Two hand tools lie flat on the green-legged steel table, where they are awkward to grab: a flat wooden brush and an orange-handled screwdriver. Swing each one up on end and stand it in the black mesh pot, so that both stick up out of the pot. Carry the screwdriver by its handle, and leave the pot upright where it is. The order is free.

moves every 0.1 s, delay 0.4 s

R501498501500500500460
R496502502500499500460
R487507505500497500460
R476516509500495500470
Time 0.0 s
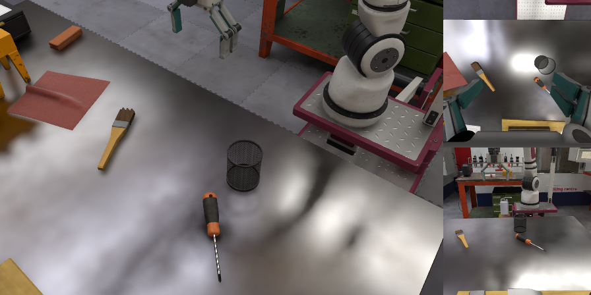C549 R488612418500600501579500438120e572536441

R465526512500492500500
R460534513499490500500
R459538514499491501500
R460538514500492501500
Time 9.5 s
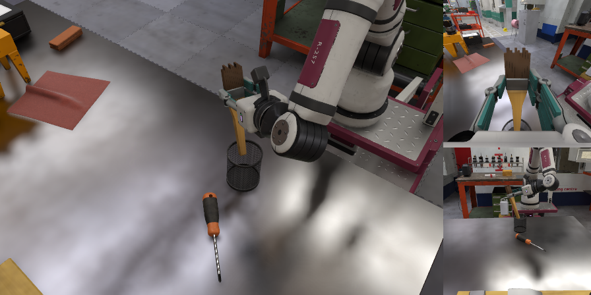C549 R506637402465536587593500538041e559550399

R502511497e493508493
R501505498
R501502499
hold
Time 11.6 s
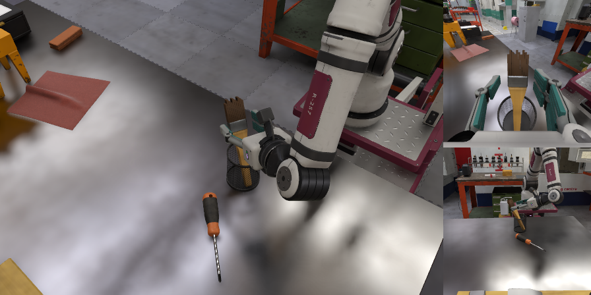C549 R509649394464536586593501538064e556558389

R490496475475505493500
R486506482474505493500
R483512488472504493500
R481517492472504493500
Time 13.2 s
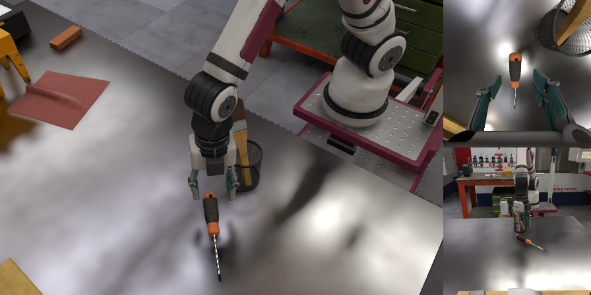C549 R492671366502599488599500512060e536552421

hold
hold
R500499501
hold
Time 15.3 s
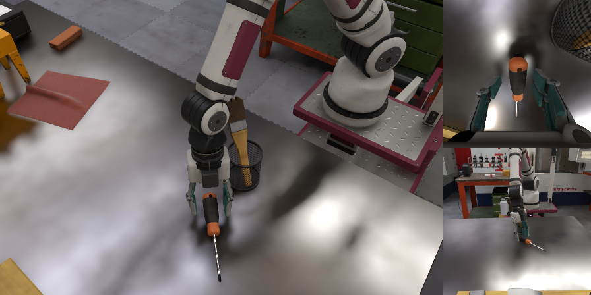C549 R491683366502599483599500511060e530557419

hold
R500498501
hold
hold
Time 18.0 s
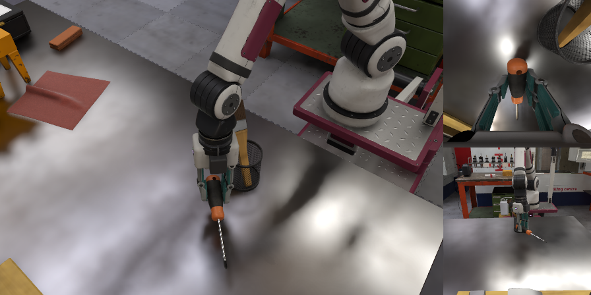C549 R495666368494600496598507517032e549546418

R522459513524492516500
R522462513524492515500
R522465513524492515500
R522468513524492515500
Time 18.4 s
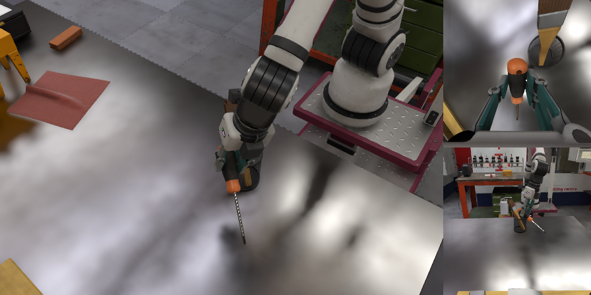C549 R504647373472592527593519532032e565541416

R520471512524492516500
R518475511524492516500
R516479509524493516500
R514483508524493516500
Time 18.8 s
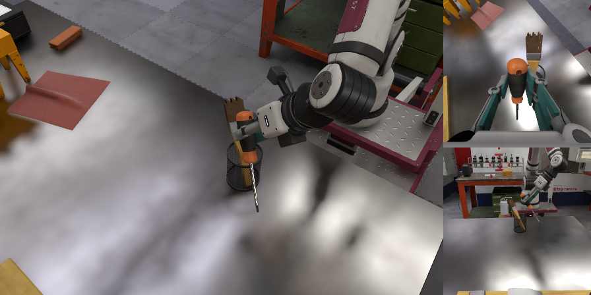C549 R513632378449570550583524551032e573540415

R509489506523492515500
R506493504521493513500e496513473
R503497502516495510500
R501499502510497506500
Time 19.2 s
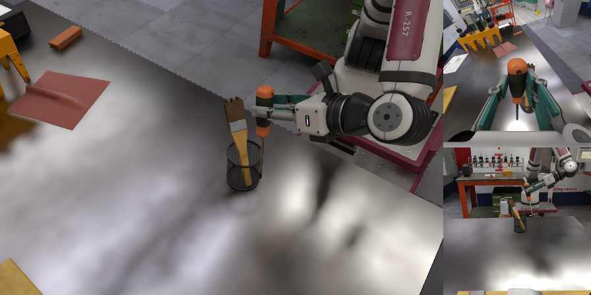C549 R520622382430536562571521567032e576542407

hold
R500498502501500501500
hold
hold
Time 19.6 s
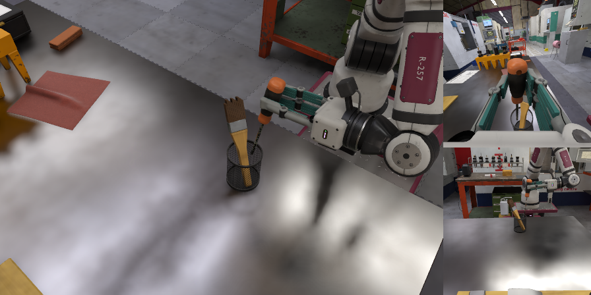C549 R523620383421507561561512578032e574547398

hold
hold
hold
R500499502
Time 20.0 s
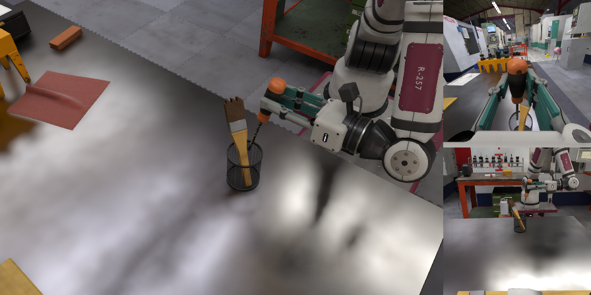C549 R523620383421504561561511579032e574547398

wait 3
R498506501
R496515501
R494525501500501501500
R492533502
R491538502
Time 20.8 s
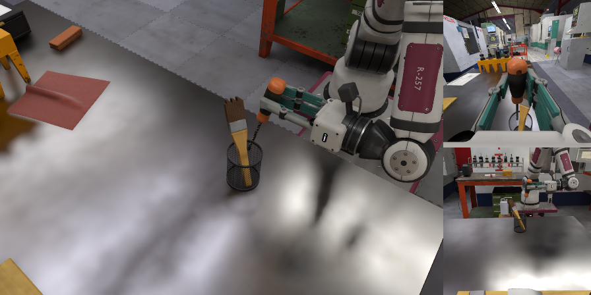C549 R522622384421504561561511579032e574547397

R492536503
R493532503
R494526502
R496518501
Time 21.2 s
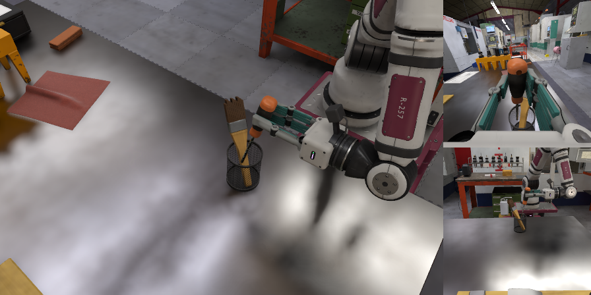C549 R519636384421503561561511578032e569556386

R498511501
R499505502
R499502501
R500500501
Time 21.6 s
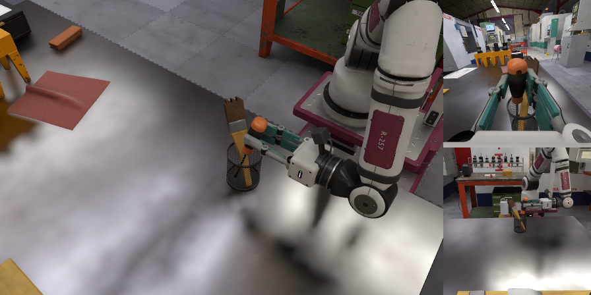C549 R516648384421503561561511578032e565564378

hold
hold
R500498501500500500500
hold
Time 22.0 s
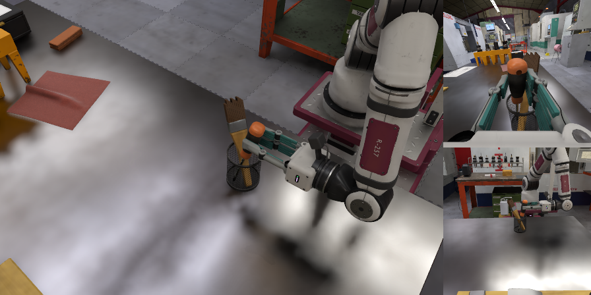C549 R516650384421503561561511578032e565565376

hold
hold
R500499501500500500524
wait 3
R501498500
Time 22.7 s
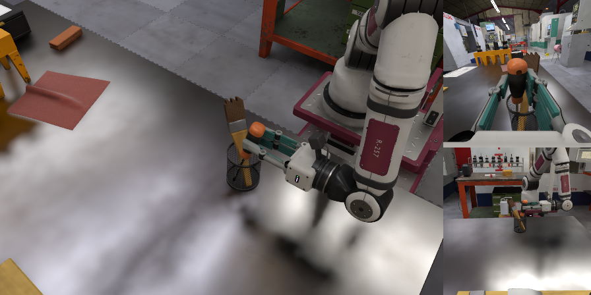C549 R516650384421503561561511578035e565565376

R506498496
R514497491
R527491481
R539483471499500500540
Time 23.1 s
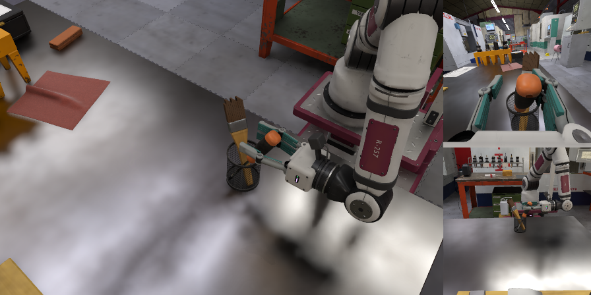C549 R516650384421503561561511578056e565565376

R542472469499500500540e536490502
R537463473500501500540e546485508
R528465480500501500540e538486510
R516476489500500500525e522492508
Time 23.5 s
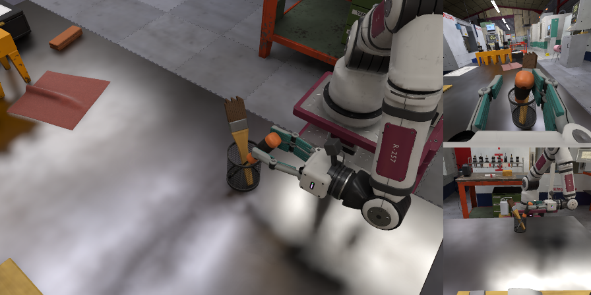C549 R527647376421503561561512578057e571565375

R506486496e511496505
R502494500
R500497501
hold
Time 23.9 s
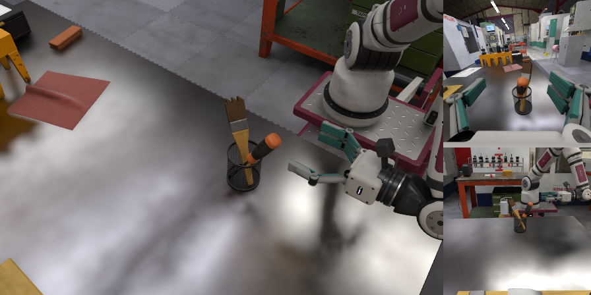C549 R538634366421504562562512578120e586559379

hold
hold
hold
hold
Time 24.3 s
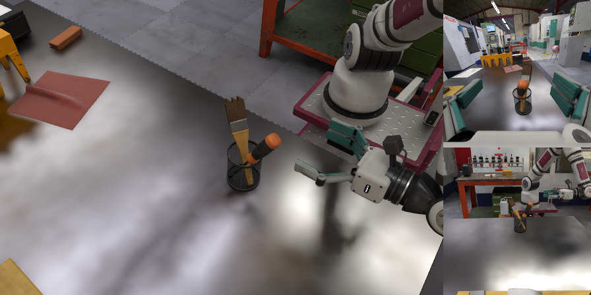C549 R539633366421504562561512578120e588559379

hold
hold
hold
hold
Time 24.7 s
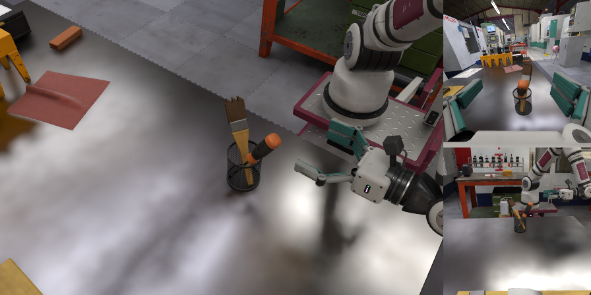C549 R539633366421504561561512578120e588559379

hold
hold
hold
hold
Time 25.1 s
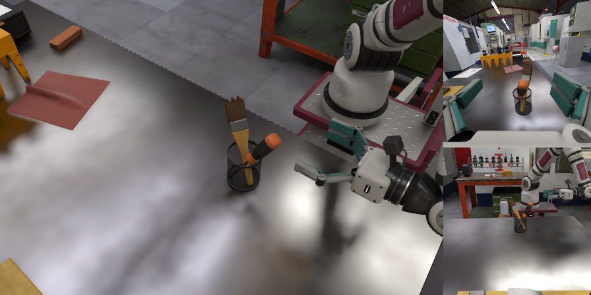C549 R539633366421504561561512578120e587559379

done
